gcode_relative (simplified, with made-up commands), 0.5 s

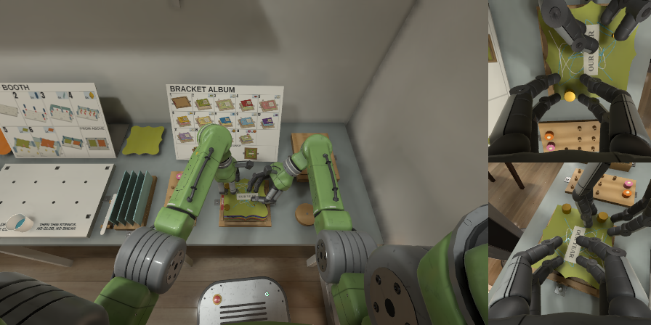R 421 -75 78, -17 69 -71, 97 25 1, 20, tips 19 -18 147, 18 18 147, -18 18 147, -18 -19 147. L 468 6 72, -3 -13 -99, -99 15 1, 28, tips 18 22 146, 18 -22 147, -18 -22 147, -18 22 146. Base. Head -5 57. Camera 101 -6 776, 54 -5 -84, -9 -100 0

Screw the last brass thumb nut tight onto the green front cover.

T1 G91 G1 X0.0 Y0.0 Z0.0 A0.0 B0.0 C0.0 S19.9
T2 G91 G1 X16.2 Y6.3 Z-0.4 A-0.3 B0.1 C60.7 S28.3
